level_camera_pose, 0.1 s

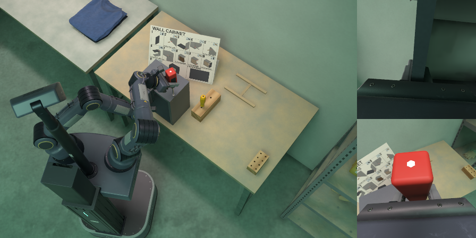R -84 1505 969, 69 61 38, 48 0 -87, 42. L -167 1652 1052, 64 0 77, 0 100 0, 16. Base. Camera 1924, -4 89 45, 100 4 0
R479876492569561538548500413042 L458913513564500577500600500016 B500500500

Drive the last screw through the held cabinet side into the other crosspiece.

R479879492570562536546500411032 L458913513564500577500600500000
